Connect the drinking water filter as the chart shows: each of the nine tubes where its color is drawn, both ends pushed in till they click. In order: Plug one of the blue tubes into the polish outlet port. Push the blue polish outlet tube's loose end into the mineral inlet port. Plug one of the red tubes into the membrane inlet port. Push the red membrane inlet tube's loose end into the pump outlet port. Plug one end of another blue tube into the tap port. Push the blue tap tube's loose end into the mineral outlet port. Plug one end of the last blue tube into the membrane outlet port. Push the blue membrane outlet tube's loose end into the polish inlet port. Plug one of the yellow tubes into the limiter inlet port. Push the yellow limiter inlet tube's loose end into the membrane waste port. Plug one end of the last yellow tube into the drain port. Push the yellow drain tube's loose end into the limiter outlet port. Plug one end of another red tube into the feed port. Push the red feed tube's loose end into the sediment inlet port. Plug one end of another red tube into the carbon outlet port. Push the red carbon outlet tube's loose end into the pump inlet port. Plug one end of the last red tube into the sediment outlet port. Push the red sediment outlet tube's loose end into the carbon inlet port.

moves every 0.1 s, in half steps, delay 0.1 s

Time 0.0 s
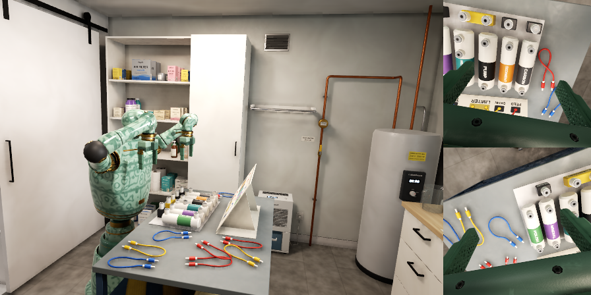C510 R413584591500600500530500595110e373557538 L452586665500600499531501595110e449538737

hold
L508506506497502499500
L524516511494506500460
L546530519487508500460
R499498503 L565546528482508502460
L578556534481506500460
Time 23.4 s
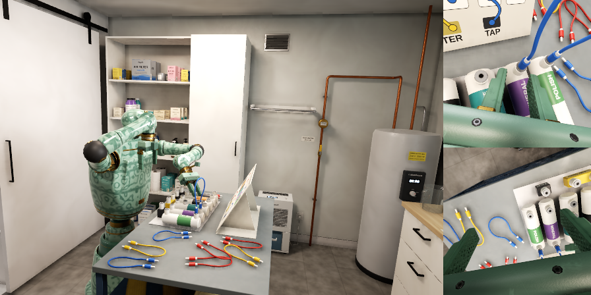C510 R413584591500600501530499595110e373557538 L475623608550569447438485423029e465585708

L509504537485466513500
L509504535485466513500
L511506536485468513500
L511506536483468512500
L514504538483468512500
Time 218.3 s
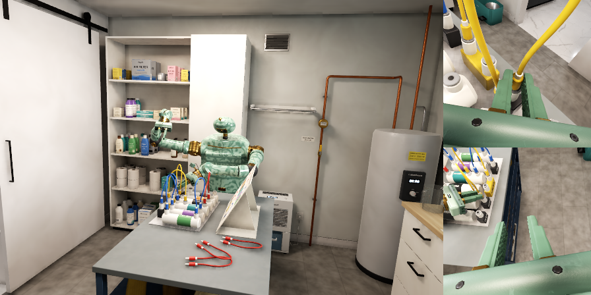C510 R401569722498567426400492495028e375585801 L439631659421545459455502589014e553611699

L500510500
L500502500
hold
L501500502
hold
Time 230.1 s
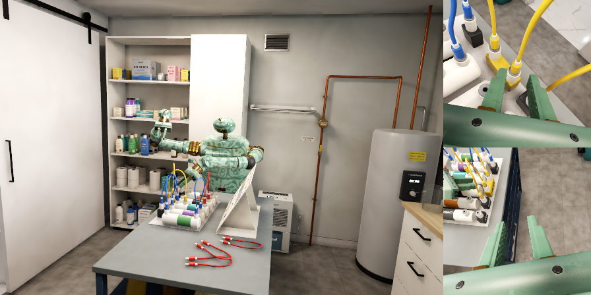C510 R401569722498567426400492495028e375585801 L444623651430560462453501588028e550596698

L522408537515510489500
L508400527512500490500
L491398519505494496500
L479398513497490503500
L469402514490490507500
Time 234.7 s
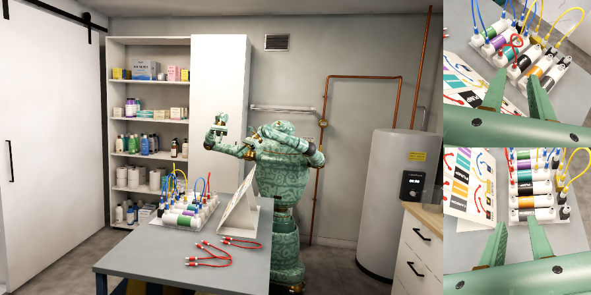C510 R495569708486567427401492512028e481585787 L524574645425560473467501594028e633566669

B502536436
B502538432
B503541426
B503543423
B503545420
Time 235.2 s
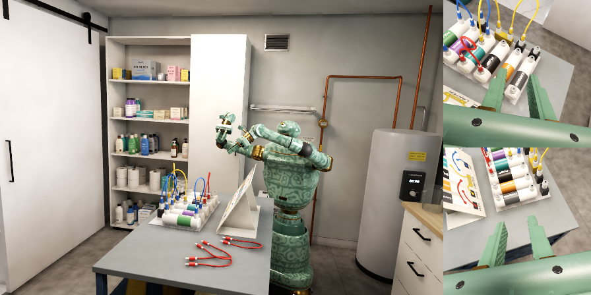C510 R500569732468567433407492536028e505585812 L512574664420560493492501600028e625566661

B503547417
B504547415
B504548414
B504548414
B504548414
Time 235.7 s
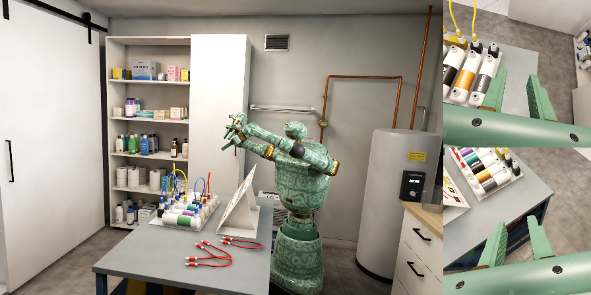C510 R515569759449567446423492563028e543585834 L505574691422560517522501597028e611566654

B504548414
B503548415
B503547416
B504546418
B504544421
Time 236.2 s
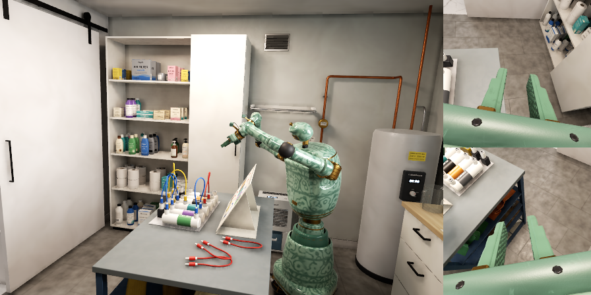C510 R540568783434567466449492585028e596585844 L507574722433560543554501584028e593566651

B503542424
B502541427
B502538433
B502535437
B502532442
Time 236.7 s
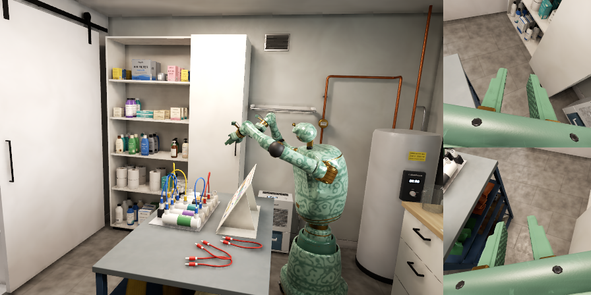C510 R561568793428567483470492595028e627586840 L515574742445560558572501569028e582566652

B502530446
B501526453
B500522461
B500519467
B501516472
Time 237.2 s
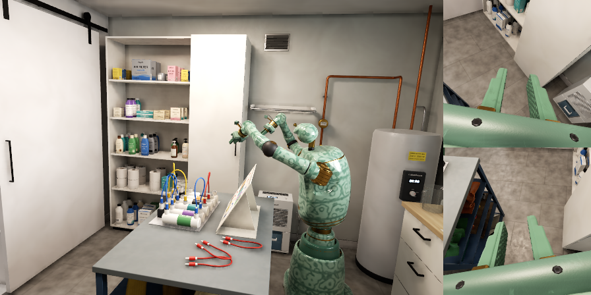C510 R578569798426567496488492599028e652585832 L523574755456560566583501555028e574566656

B501511480
B500507487
hold
hold
hold
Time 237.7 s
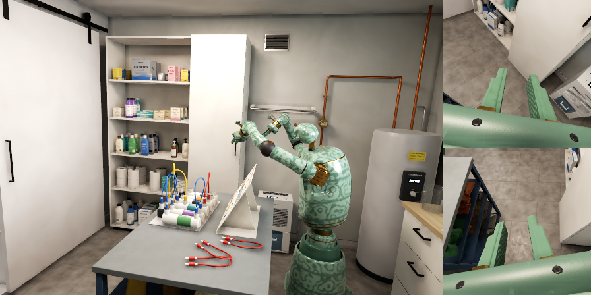C510 R583569799426567500493492599028e661585828 L526574759459560569586501551028e571566657

hold
hold
hold
B501502500
B504512499
B510527497
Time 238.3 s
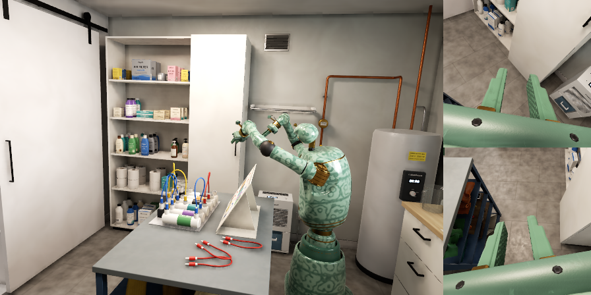C510 R582569799426567500493492599028e660585827 L526574759459560569586501551028e571566657

B515540495
B518548495
B518550495
B517546495
B514537495
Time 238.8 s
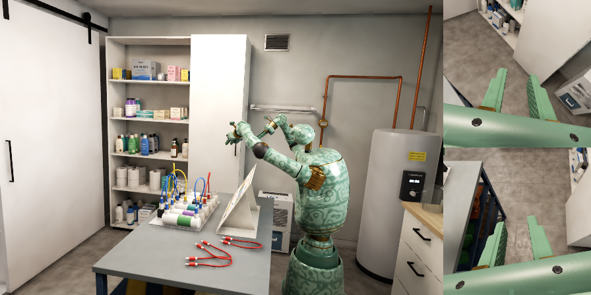C510 R572569779426567501495492600028e652585809 L515574740460560569587501549028e559566640

B509523497
hold
hold
hold
hold
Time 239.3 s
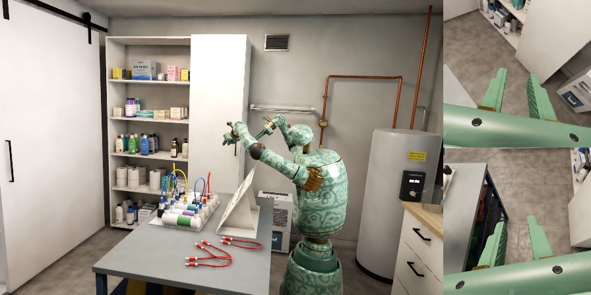C510 R568569773426567502495492600028e647585799 L511574735461560570588501548028e553566631

hold
hold
hold
L499492484501496497500
L497484463504492492500
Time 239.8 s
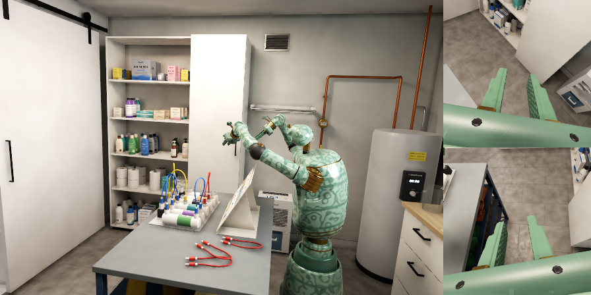C510 R568569773426567502495492600028e647585799 L511574734461560570587501549028e553566631

L494478447507484483500
L495478443512476477500
L495478437513472475500
L493480431511472476500
L492482427511474474500
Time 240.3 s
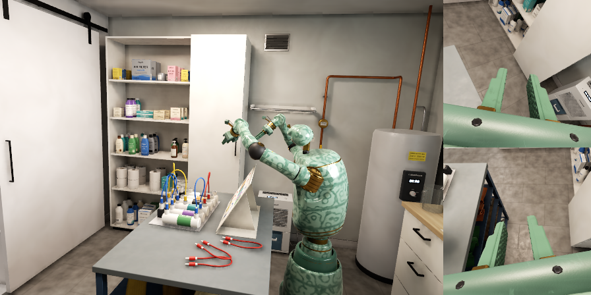C510 R568569773426567502495492600028e647585799 L509568718458561567573479565028e550563617

L493482425513474473500
L493484423513472475500
L492486421513472475500
L491490419513472475500
L491494419511474476500
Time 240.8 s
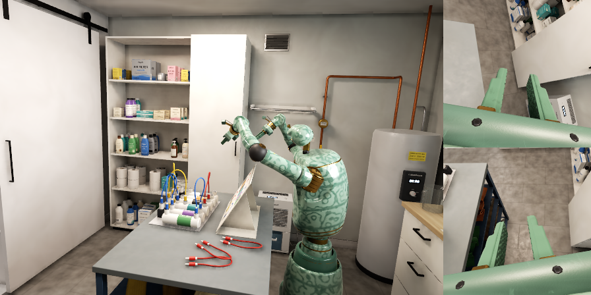C510 R568569773426567502495492600028e647586799 L507565699456563564550458575028e549563603

L491496417511472476500
L493496416514472477500
L492498414514472477500
L492502413513472475500
L490506415513472475500
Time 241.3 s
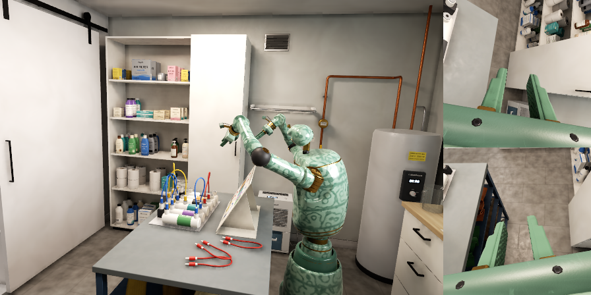C510 R568569773426567502495492600028e647585799 L504564675454565561516439578028e551565583

L490508415514472477500
L492510414512474477500
L492512413512472477500
L491514411514472477500
L492518413514472477500
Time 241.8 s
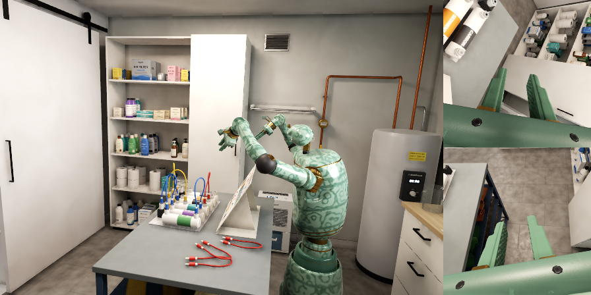C510 R568569773426567502495492600028e647585799 L501567654453567557486430570028e554569570

L492520413514472477500
L492522413514472477500
L492526413512472477500
L492528413512470477500
L491530411514470477500
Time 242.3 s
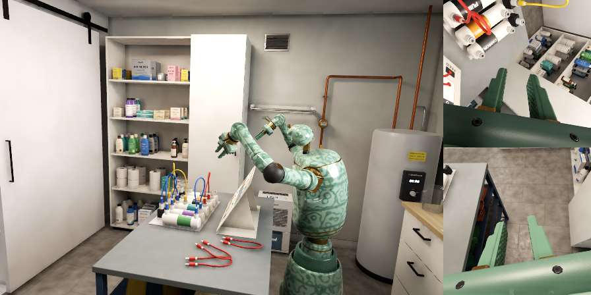C510 R568569773426567502495492600028e647585799 L498573631453570554454428553028e561576556

L492534408514470477500
L493538410512470477500
L491538411512470479500
L491542411512470479500
L491544411512470479500
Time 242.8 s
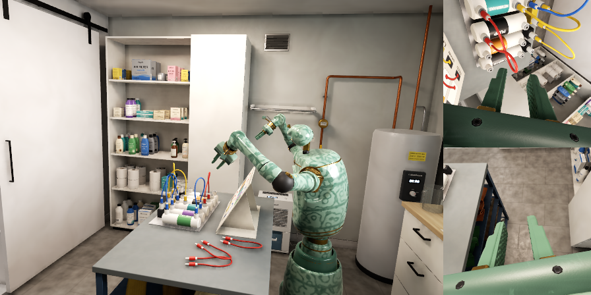C510 R568569773426567502495492600028e647585799 L495584604453573550427436525028e571584543

L493546412512470477500
L493548412512470479500
L491550411512470479500
L491554411512470479500
L492556413512468479500
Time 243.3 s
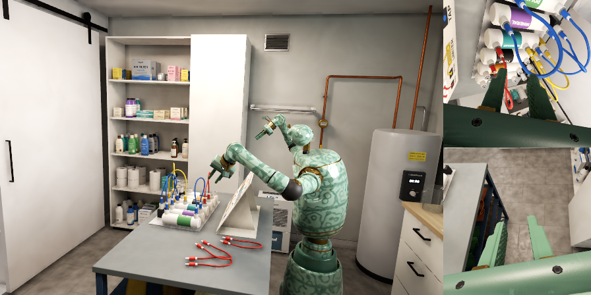C510 R568569773426567502495492600028e647585799 L493598581455576546413451496028e579590537

L492558414510468480500
L492560414510468480500
L492564414510468480500
L493564418510468480500
L494564420511468482500
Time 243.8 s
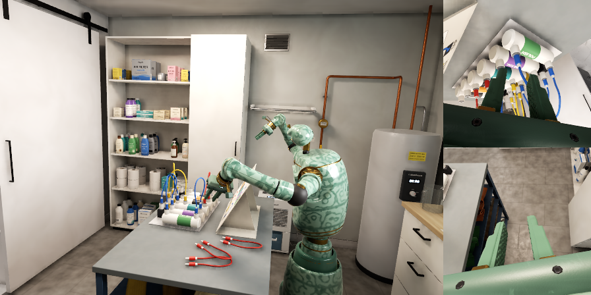C510 R568569773426567502495492600028e647585799 L490612561456579542411468468028e582593535

L494566422511466482500
L493566425511466482500e494504502
L493564431509468482500
L495562437509468482500
L497560444509468482500
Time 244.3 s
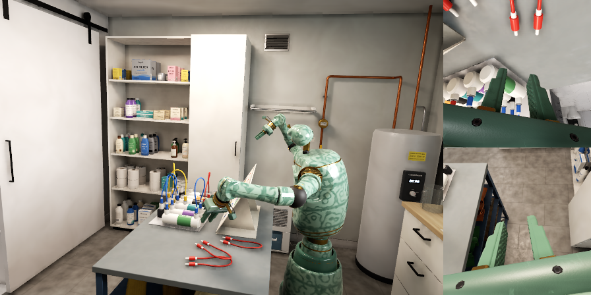C510 R568569773426567502495492600028e647585799 L488630541458582538421488441028e581595535

L496552453508470485500
L497538470505476488500
L498526482502484493500
L501514491501492497500
hold
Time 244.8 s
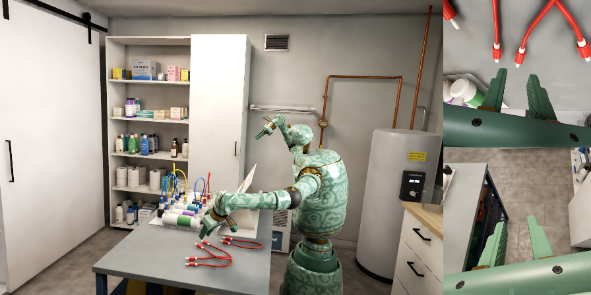C510 R568569773426567502495492600028e647585799 L487641532460585535435500424028e577598538

hold
hold
L495512506
L490526509501498502500
L485542513503496503500
L485548513
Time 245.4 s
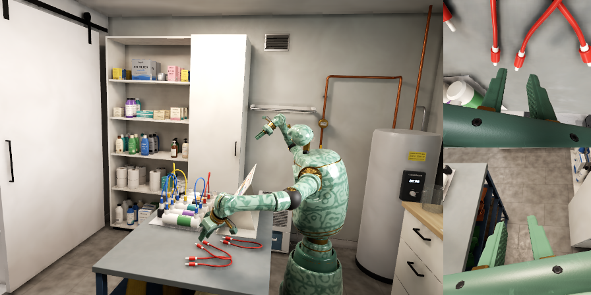C510 R568569773426567502495492600028e647585799 L486645533459584535435500424028e577600538

L490546509501498502500
L495536504
L499524503501500502500
L501514502
L500508500
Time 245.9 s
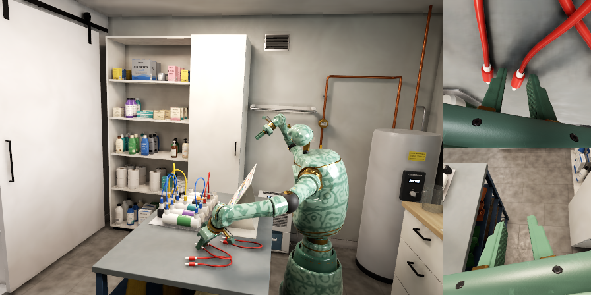C510 R568569773426567502495492600028e647585799 L483655535457583535436500423028e575603539

hold
L500508500499500498472
hold
hold
hold
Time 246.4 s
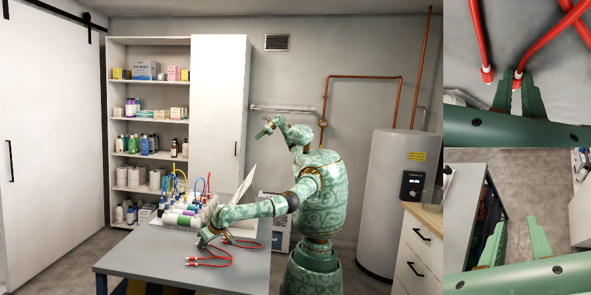C510 R568569773426567502495492600028e647586799 L484655535457583535437500423013e575603539

hold
hold
L499486504496498495500
L501462510495496489500
L505428522490494482500
L510408531487492477500
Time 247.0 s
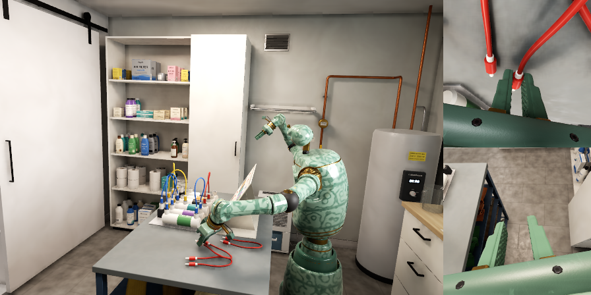C510 R568569773426567502495492600028e647586799 L484647537462587531439501421014e575600539

L513398534486492475500
L516392531487492477500
L523388520491494484500
L530390508
L535392491503502503500
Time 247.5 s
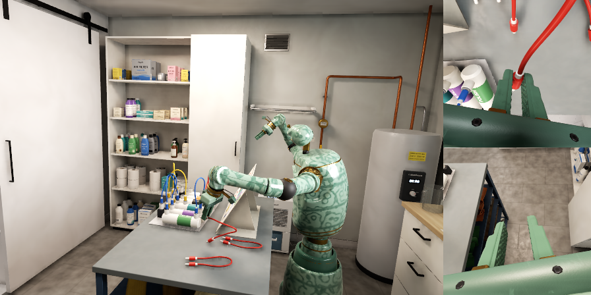C510 R568569773426567502495492600028e647585799 L488623543474594520444502417013e572590542

L538394480509506514500
L542400468513510523500
L542408462517512528500
L540420460515510522500
L533438465509506514500
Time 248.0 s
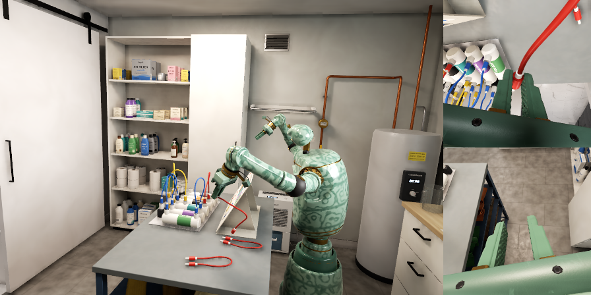C510 R568568773426567502495492600028e647585799 L499595535459585533437500422013e582583536

L523456474504502507500
L516472484
L508486493
L503496497
hold
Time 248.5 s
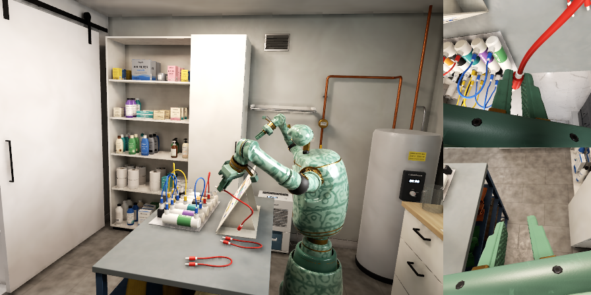C510 R568569773426567502495492600028e647585799 L503588531457583535436500423013e583581536

hold
hold
hold
R502496499 L502494499
R504484499e498490501 L504482499e504484501
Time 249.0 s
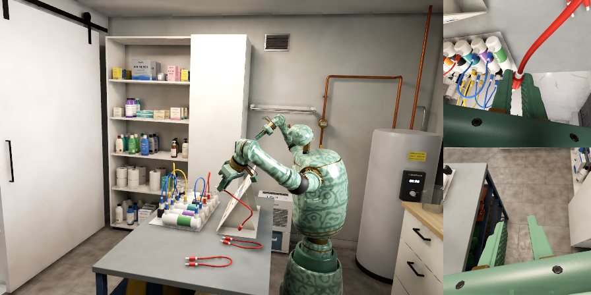C510 R568569773426567502495492600028e647585799 L503588531457583535436500423013e583581536

R506468498e499476498 L504468499e505468503
R506456500501500502500e499462498 L504454501499500503500e503456503
R504446501e492456496 L504444499e497450509
R500450500e492458496 L502448499e495450510
R500460500e497464497 L500460500e496458508
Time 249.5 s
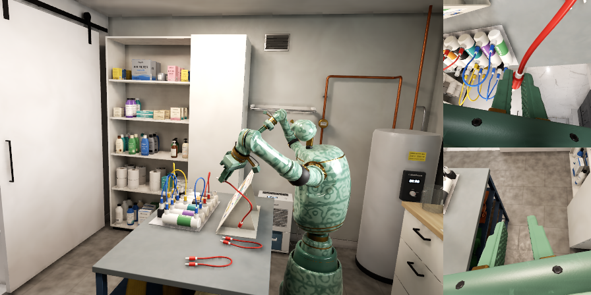C510 R569557773426567502495492600028e645576799 L504576531456583535436499423013e583570538

R500464500e501464497 L500464500e500458506
R502464499e503464497 L502464499e502458506
R502464499e501466497 L500464500e500458506
R500464500e501466497 L500464500e500458506
R498464501e501464497 L500462500e498456507
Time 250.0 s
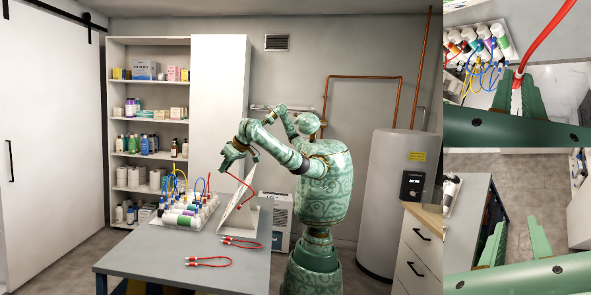C510 R569547773425567502495492600028e646567798 L504567531456583535436499423013e583559540

R500464500e501462497 L500462500e499456509
R500466500e501464497 L500466500e498458507
R500468500e499468498 L498468501e498460507
R498472501499500498500e501470497 L498472501499500498500e498462507
R498480501e506472498 L498480501e499468504
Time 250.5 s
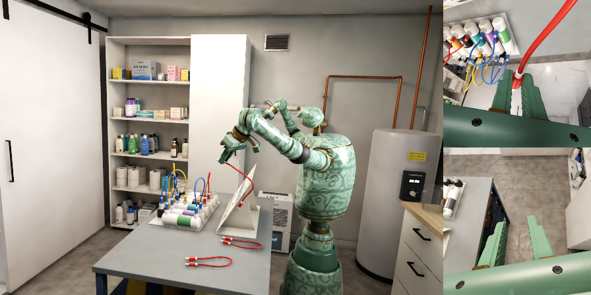C510 R569538773426567502495492600028e646558797 L503558531457583535436499423013e582548542

R498492501 L500492500
hold
L500500500
hold
hold
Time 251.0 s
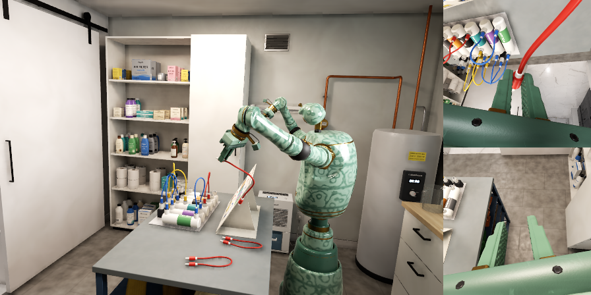C510 R568538773426567502495492600028e646556797 L503558531457583535436500423013e583546542

hold
hold
hold
hold
hold
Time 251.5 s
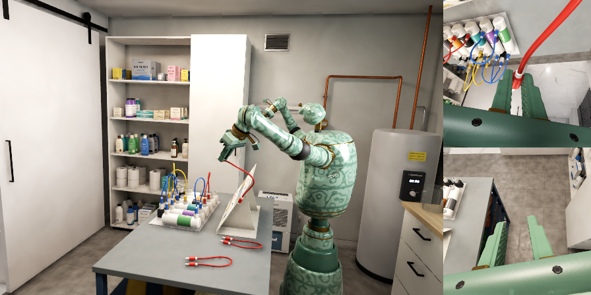C510 R568538773426567502495492600028e646556797 L503558531457583535436500423013e583546542

hold
hold
B498495500
B495485500
B493474500
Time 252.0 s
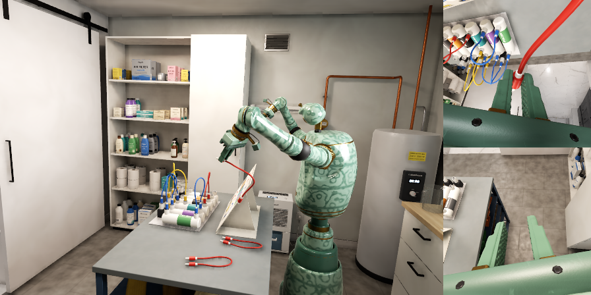C510 R568537773426568502495491600028e647556798 L503558531457583535436500423013e583546543

B490465500
B488460500
B487458500
B488459500
B490466500
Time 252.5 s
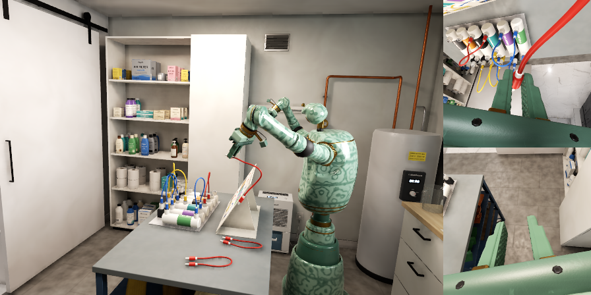C510 R579538792426567502495492600028e656556815 L513557550457583535436499423013e592546559

B492474499
B495483499
B498492501
B500496505
B500494512
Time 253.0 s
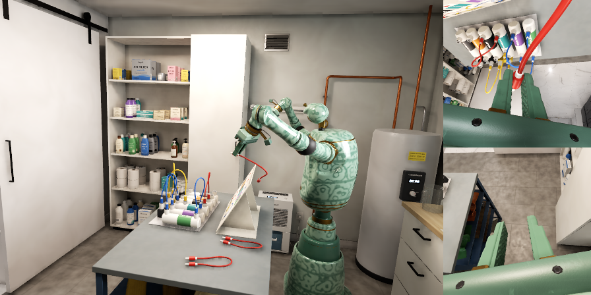C510 R583537801426567502495492600028e661556826 L519557559457583535437500423013e598546570

B500489519
B500485526
B501481533
B501477540
B501474546
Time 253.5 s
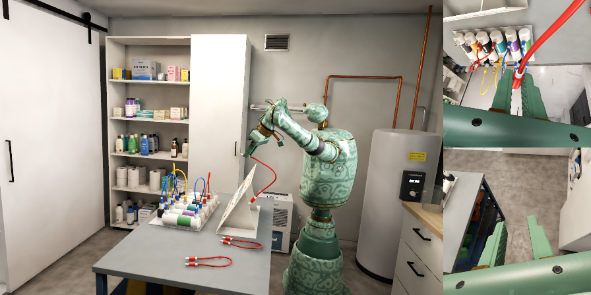C510 R574537800426567495486492599028e652556831 L532557553454583531444499417013e608546571

B502470553
B502467558
B502464563
B502460568
B503458572
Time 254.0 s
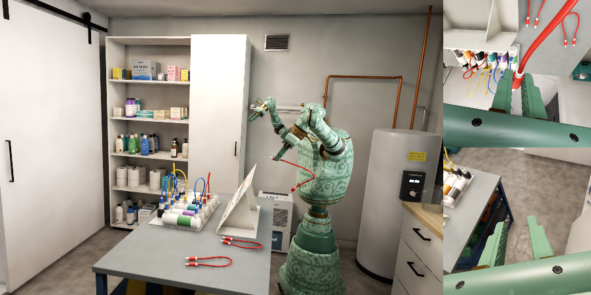C510 R554537794429567480466492594028e625556840 L564557544449583521462500407013e634546577

B503456576
B503454580
B503453582
B504452584
B504451585
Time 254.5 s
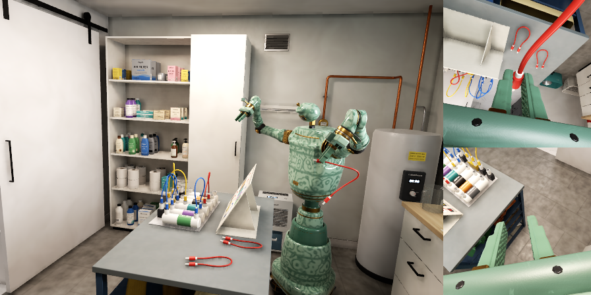C510 R527537778439567458438492578028e576556844 L616557544445583503493500400013e674546599

B504450586
B504450586
B504450587
B504451585
B503452583
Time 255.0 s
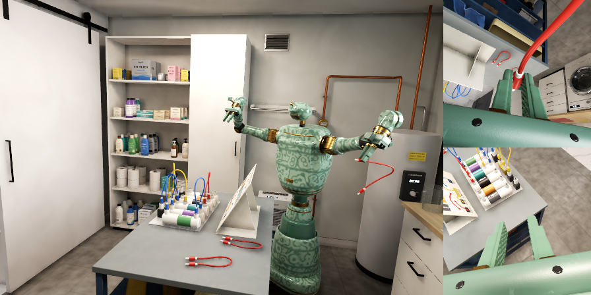C510 R507537754455567441416492554028e532556832 L665557560446583486525499403013e702546631

B503453581
B503454580
B503456576
B503459572
B503462566
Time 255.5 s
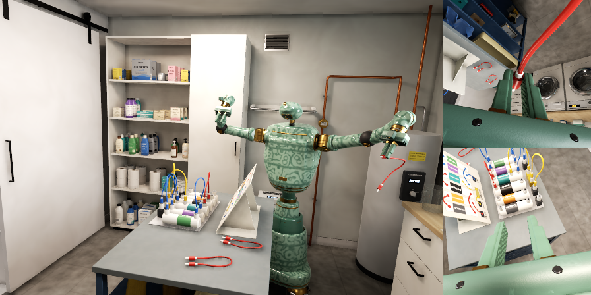C510 R496538731472567432405492531028e504556815 L699557584452583472549499413013e716546659

B502463563
B501467557
B501470551
B501474544
B501478538
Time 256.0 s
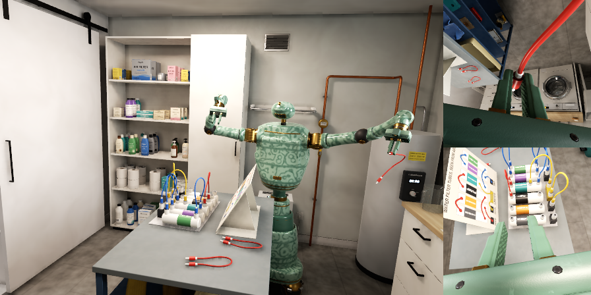C510 R492538709488567427401492509028e478556790 L723557612460583462568499426013e723546692

B501482533
B501486525
B500489518
B500493511
hold
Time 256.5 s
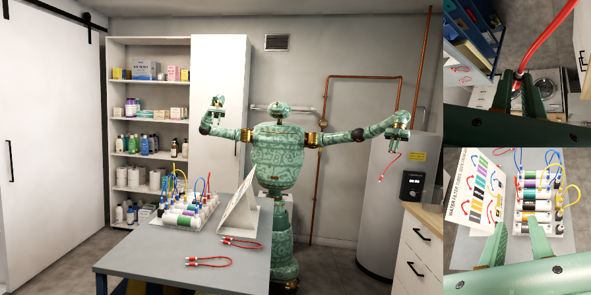C510 R492538701494567426400492500028e472556780 L730557623463583459574500432013e723546702

hold
hold
hold
hold
B500499500
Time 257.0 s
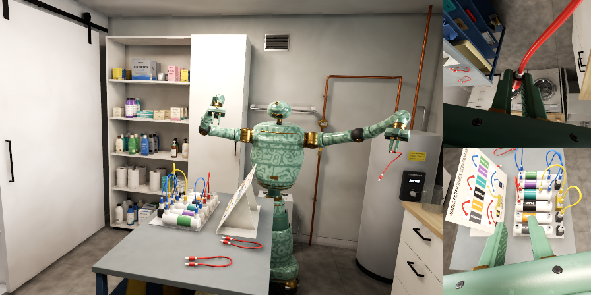C510 R492538700494567426400492500028e471556779 L730557623463583459574500433013e723546703

B500495500
B501488501
B502479501
B502471502
B503464502
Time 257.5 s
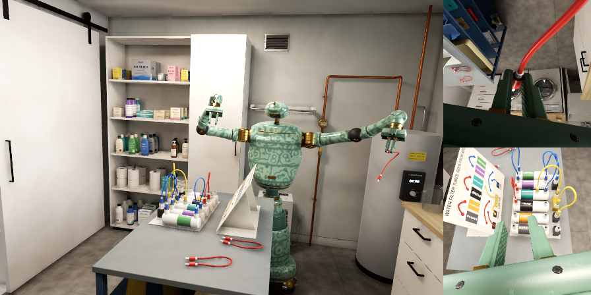C510 R486537701494567426400491500028e466556780 L725558624463583459574500433013e718546704

B503458502
B503453502
B504447503
B505443503
B505440503
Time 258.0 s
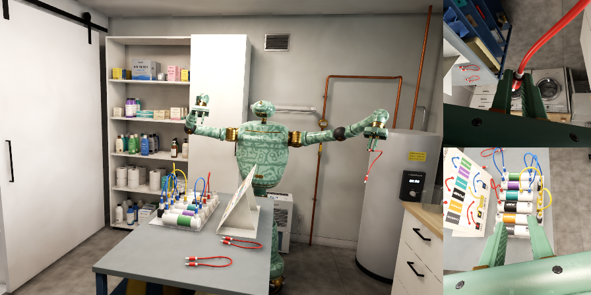C510 R462537704495567426400492499028e443556783 L702558630463583458575500433013e696546709

B505438503
B505436504
B505437504
B505437503
B504440503
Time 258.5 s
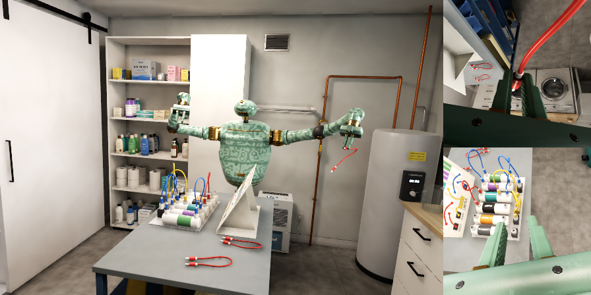C510 R431538708496567426400492498028e411556786 L671557637464583458575499434013e665546716

B504443503
B504448503
B504453502
B503460502
B503466502
